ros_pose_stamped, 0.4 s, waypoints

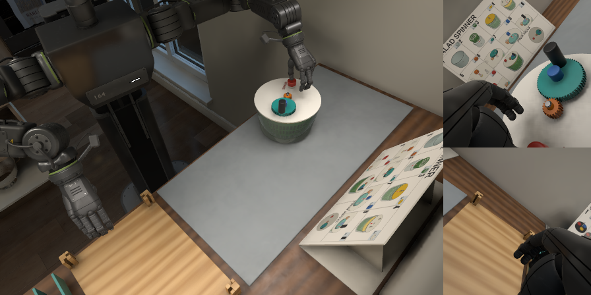R 513 -190 195, 0 0 -100, 100 0 0, 59, tips 13 3 105, 18 75 106, 3 75 105, -10 76 102, -24 78 91. L 407 472 166, 0 0 -100, -100 7 0, 46, tips 12 -9 104, 20 -68 106, 5 -68 105, -8 -34 54, -18 -33 49. Base. Camera 968 -89 804, -58 28 -77, 53 84 -10
right_pose: {position: {x: 0.5129, y: -0.1897, z: 0.1950}, orientation: {x: 0.708, y: 0.707, z: 0.000, w: 0.000}}
right_gripper: {position: 0.0592}
right_thumb: {thumb_x: 0.0127, thumb_y: 0.0034, thumb_z: 0.1046}
right_index: {index_x: 0.0176, index_y: 0.0751, index_z: 0.1056}
right_middle: {middle_x: 0.0034, middle_y: 0.0754, middle_z: 0.1053}
right_ring: {ring_x: -0.0104, ring_y: 0.0763, ring_z: 0.1022}
right_little: {little_x: -0.0237, little_y: 0.0781, little_z: 0.0907}
left_pose: {position: {x: 0.4066, y: 0.4721, z: 0.1664}, orientation: {x: 0.681, y: -0.732, z: -0.002, w: 0.001}}
left_gripper: {position: 0.0456}
left_thumb: {thumb_x: 0.0121, thumb_y: -0.0093, thumb_z: 0.1042}
left_index: {index_x: 0.0197, index_y: -0.0675, index_z: 0.1058}
left_middle: {middle_x: 0.0052, middle_y: -0.0676, middle_z: 0.1054}
left_ring: {ring_x: -0.0084, ring_y: -0.0344, ring_z: 0.0544}
left_little: {little_x: -0.0179, little_y: -0.0329, little_z: 0.0488}
base: {forward: 0.0000, left: 0.0000, turn_left: 0.000}

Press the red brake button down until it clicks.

right_pose: {position: {x: 0.5131, y: -0.1903, z: 0.1947}, orientation: {x: 0.708, y: 0.707, z: 0.000, w: -0.001}}
right_gripper: {position: 0.0595}
right_thumb: {thumb_x: 0.0127, thumb_y: 0.0035, thumb_z: 0.1046}
right_index: {index_x: 0.0176, index_y: 0.0753, index_z: 0.1055}
right_middle: {middle_x: 0.0034, middle_y: 0.0756, middle_z: 0.1053}
right_ring: {ring_x: -0.0105, ring_y: 0.0762, ring_z: 0.1022}
right_little: {little_x: -0.0236, little_y: 0.0781, little_z: 0.0908}
left_pose: {position: {x: 0.4062, y: 0.4716, z: 0.1611}, orientation: {x: 0.681, y: -0.732, z: -0.001, w: -0.001}}
left_gripper: {position: 0.0439}
left_thumb: {thumb_x: 0.0131, thumb_y: -0.0109, thumb_z: 0.1046}
left_index: {index_x: 0.0196, index_y: -0.0672, index_z: 0.1058}
left_middle: {middle_x: 0.0051, middle_y: -0.0676, middle_z: 0.1054}
left_ring: {ring_x: -0.0084, ring_y: -0.0334, ring_z: 0.0557}
left_little: {little_x: -0.0175, little_y: -0.0330, little_z: 0.0492}
base: {forward: 0.0001, left: 0.0000, turn_left: 0.000}
